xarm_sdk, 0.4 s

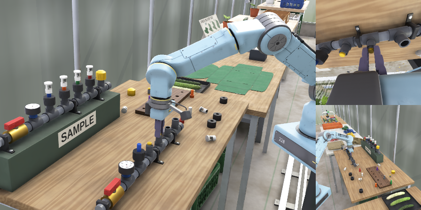R 703 -20 86, 2 1 -100, -70 -71 -2, 12. Base. Camera 1078 882 571, -35 -86 -37, -93 36 5
arm.set_servo_cartesian([702.9, -20.1, 86.0, -179.0, -0.3, -44.7])
arm.set_gripper_position(142)
base.move(0.0, 0.0, 0.0)

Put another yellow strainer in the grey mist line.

arm.set_servo_cartesian([702.9, -20.3, 85.4, -179.0, -0.3, -44.7])
arm.set_gripper_position(297)
base.move(-0.1, -0.1, 0.0)
